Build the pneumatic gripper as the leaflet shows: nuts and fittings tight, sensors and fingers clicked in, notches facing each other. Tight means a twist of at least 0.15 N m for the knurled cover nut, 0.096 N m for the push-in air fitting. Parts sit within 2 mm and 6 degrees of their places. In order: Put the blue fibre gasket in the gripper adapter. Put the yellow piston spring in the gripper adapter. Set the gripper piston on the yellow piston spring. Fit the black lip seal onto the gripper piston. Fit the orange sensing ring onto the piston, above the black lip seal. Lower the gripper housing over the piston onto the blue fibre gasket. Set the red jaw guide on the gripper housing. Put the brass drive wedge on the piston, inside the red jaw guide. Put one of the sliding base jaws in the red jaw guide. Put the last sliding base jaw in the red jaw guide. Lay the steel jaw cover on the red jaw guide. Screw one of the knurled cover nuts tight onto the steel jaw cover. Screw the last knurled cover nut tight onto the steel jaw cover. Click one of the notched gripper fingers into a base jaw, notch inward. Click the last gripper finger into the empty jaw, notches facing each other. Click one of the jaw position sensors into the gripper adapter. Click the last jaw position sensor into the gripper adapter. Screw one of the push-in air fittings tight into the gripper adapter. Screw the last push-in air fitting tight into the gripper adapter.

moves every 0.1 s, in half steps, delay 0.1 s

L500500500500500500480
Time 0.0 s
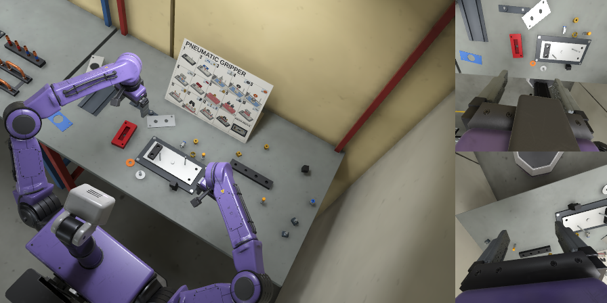C562 R531825367500600500419500559094e553767286 L458805444500600500581500441094e390756396

L490508503500504500500
L473520508500510500500
L444540517500522500500
L413562529500536500500
L386582537500552500500e393564530
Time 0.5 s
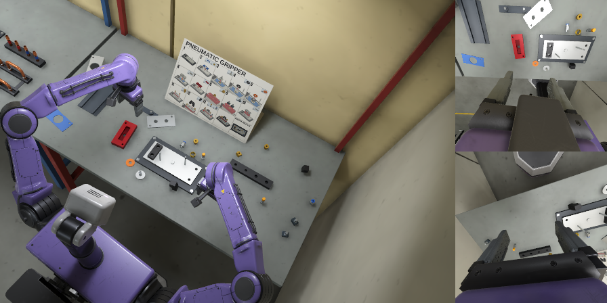C562 R531825367500600500419500559094e553767286 L453808446500600500577500436074e386757396

L372594543500564500500e379584532
L364600544500574500500e375602528
L362602544500582500500e382612521
L360602544500586500500e389622512
L360604544500590502500e398632505
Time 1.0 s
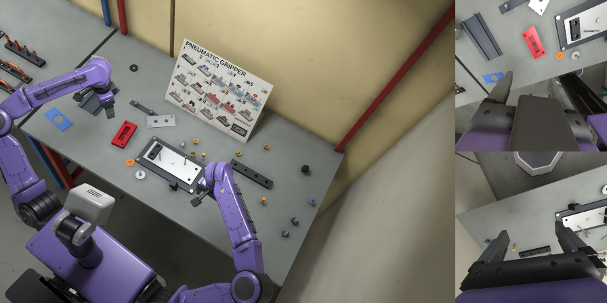C562 R531825367500600500419500559094e553767286 L429826454501600500542500409074e365772402

L360604544500592502500e407646498
L358606544500592502500
L357604545500590502500
L357604545500588502500
L358604544500582502500
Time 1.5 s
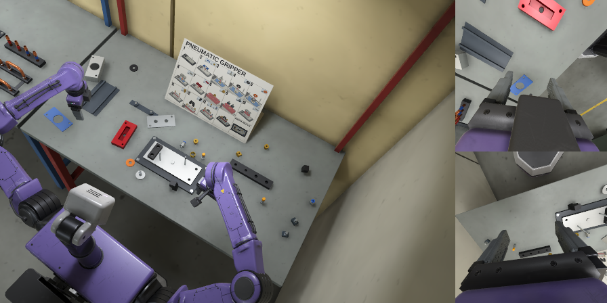C562 R531825367500600500419500559094e553767286 L403845462501600500484500401074e347798401

L362602544500576502500
L372594541502564502500
L385582535502554502500
L409566528500540502500
L430550521500526502500
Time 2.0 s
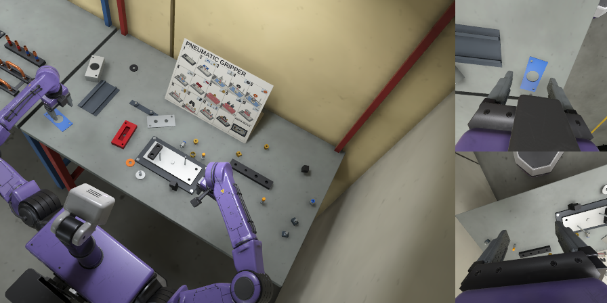C562 R531825367500600500419500559094e553767286 L378863470501600500442500419074e340815396

L455532514500514502500
L475516507
hold
hold
L498500500
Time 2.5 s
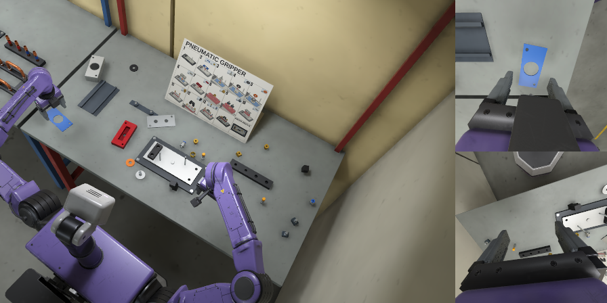C562 R531825367500600500419500559094e553767286 L371869472500600500435500424074e339818394

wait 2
L500514500
L502534500
L502556500500502500500
L502570500
L502568500
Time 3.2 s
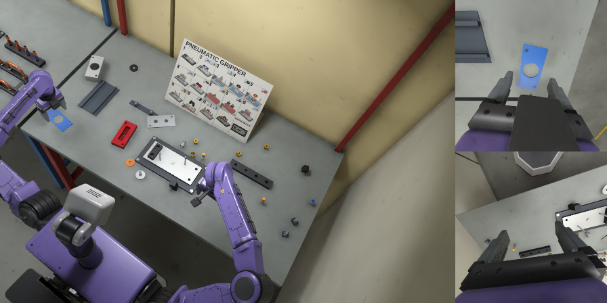C562 R531825367500600500419500559094e553767286 L371873472500600500435500424074e339818394

L500556500
L500536500
hold
hold
L500502500502500500460
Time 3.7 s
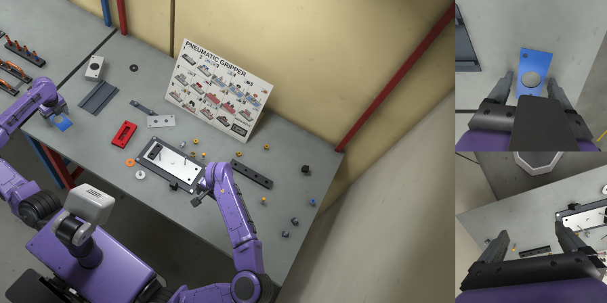C562 R531825367500600500419500559094e553767286 L371882472500600500434500424074e340818395

L500502500502500500460
L500500500500500500460
L500500500500500500490
L500500500500500500490
L500492500500500500490
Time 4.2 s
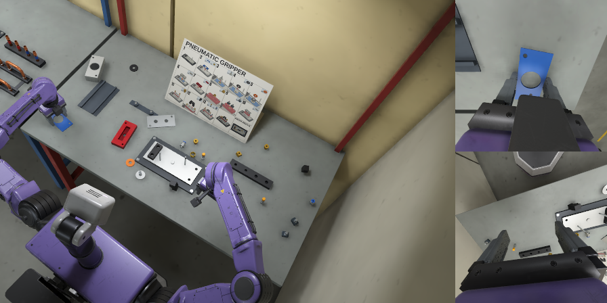C562 R531825367500600500419500559094e553767286 L371883472500600500435500424055e340818395

L502478500
L502458500
L502440500
L500434498
L500436498
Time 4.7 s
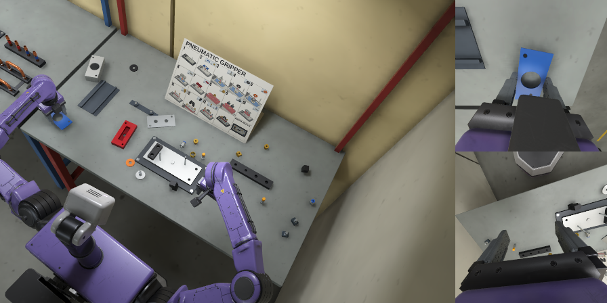C562 R531825367500600500419500559094e553767286 L371878472500600500434500424055e339818394

L500452498
hold
hold
hold
hold
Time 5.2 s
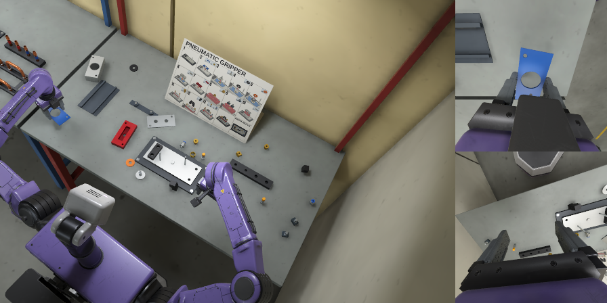C562 R531825367500600500419500559094e553767286 L371870472500600500435500424055e339818394

L502498500
L519496493
L542492484500498500500
L579484470
L610478458500496500500
L637472448500494500500
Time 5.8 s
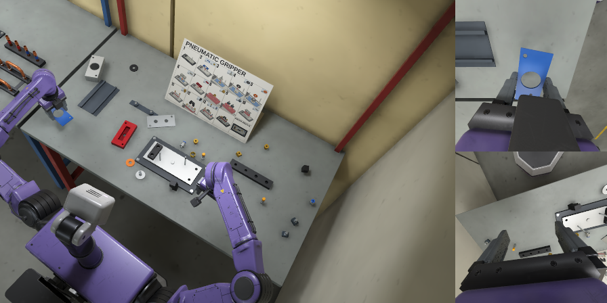C562 R531825367500600500419500559094e553767286 L376869470500600500435500424055e340817395

L650470442
L656470440500494500500
L659470437500492498500
L659470435498492498500e562412544
L659470435498492498500
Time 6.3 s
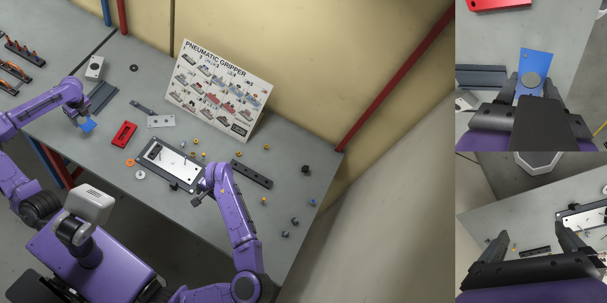C562 R531825367500600500419500559094e553767286 L403863460499600501438500422055e345806400

L661470437498492498500
L661470437500492498500
L663470437500490498500e612418538
L663470437500490498500e619426531
L663470437500492498500e626436526
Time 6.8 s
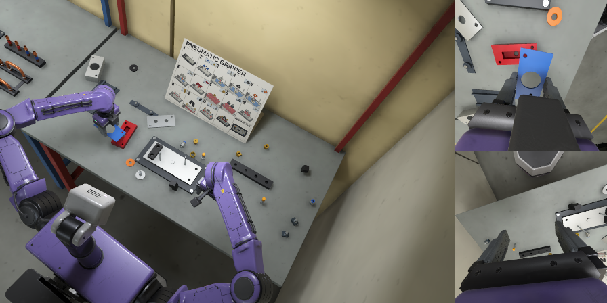C562 R531825367500600500419500559094e552767286 L433857449499600500442500418055e361788409

L661472437500492498500e629442518
L663474437500492498500e636450511
L663480437500492498500e642460504
L661494437500494498500e645474500
L658508439500494498500e642488494
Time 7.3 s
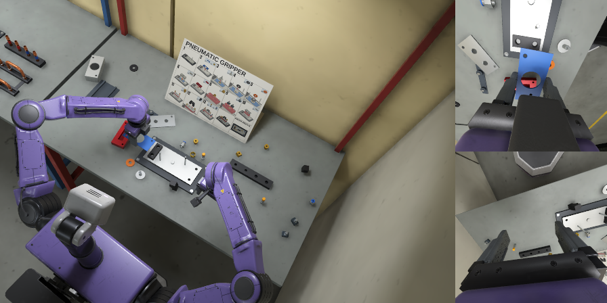C562 R531825367500600500419500559094e552767286 L463852438499600500447500415055e387777412

L640518446e630502491
L621522452500496498500e612510490
L594520464
L569514473
L542508484
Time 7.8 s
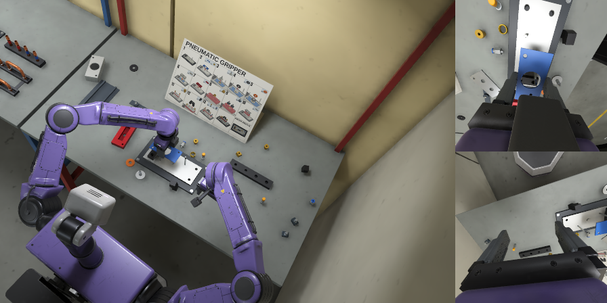C562 R531825367500600500419500559094e553767286 L489855428498600500450499413055e411776411

hold
hold
hold
hold
hold
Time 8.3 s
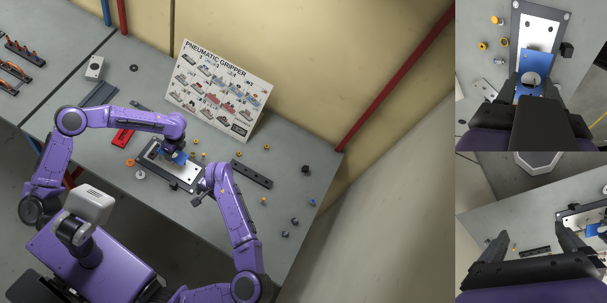C562 R531825367500600500419500559094e553767286 L494856426499600500450500413055e416777410

L500504500500498500500
L500508498
L500512498
L500514498
L500514500
L500514500
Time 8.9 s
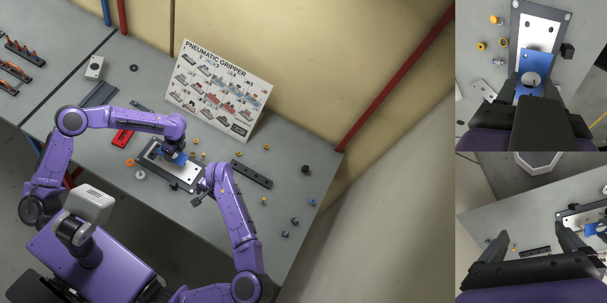C562 R531825367500600500419500559094e553767286 L494858426499600500451500413055e416777410

hold
hold
hold
hold
L500516500
L500530500
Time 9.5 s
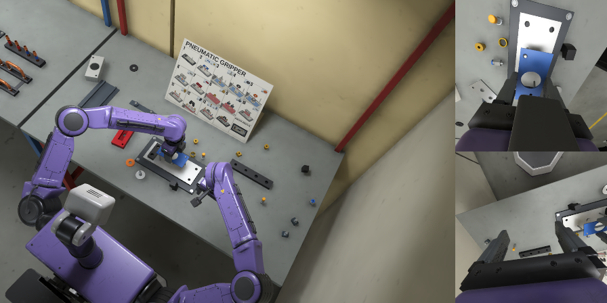C562 R531825367500600500419500559094e553767286 L494859426499600500451500413055e416778411

L500548500
L500558500
L500562500502500498500
L500562500e507530511
L500552500
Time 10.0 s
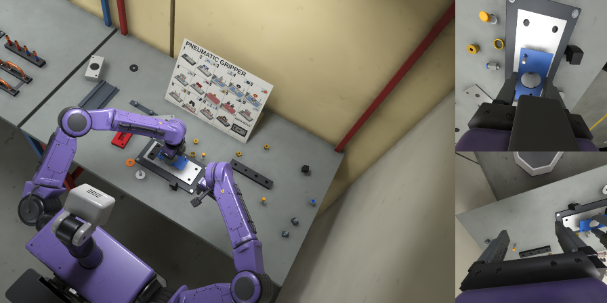C562 R531825367500600500419500559094e553767286 L494868426499600500451500413055e418781412

L500542500
L500530500
L500522500
L500514500
hold
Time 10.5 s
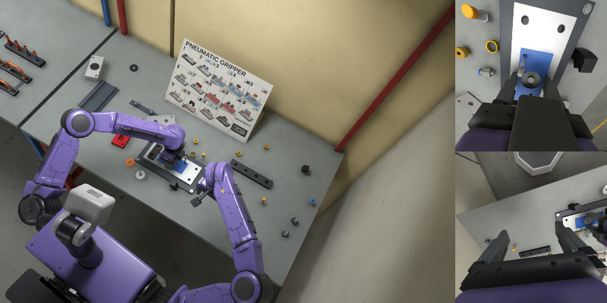C562 R531825367500600500419500559094e553767286 L494876426500600501451501413055e419785413

hold
hold
R511508507500518500460 L500502500500500502510
R522516513500540500460
R535528522500574500460
